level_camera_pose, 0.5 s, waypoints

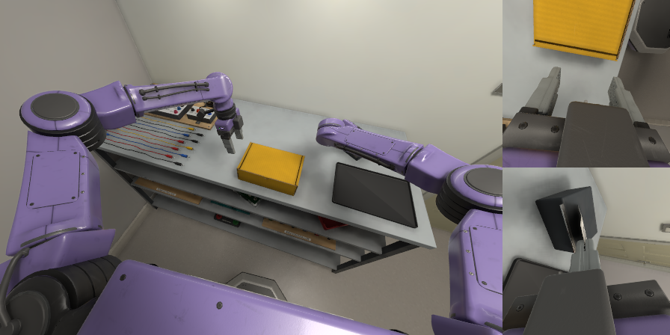R 401 485 526, 72 50 48, 42 -87 27, 0. L -60 474 473, 16 98 -6, -34 0 -94, 70. Base. Head 13 53. Camera 1477, 0 80 60, 100 0 0
R600621382572550548542413527000 L485619368516598494466500406070 B500500500 E500500

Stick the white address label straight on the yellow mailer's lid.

R555613358548550572527413542000 E499499
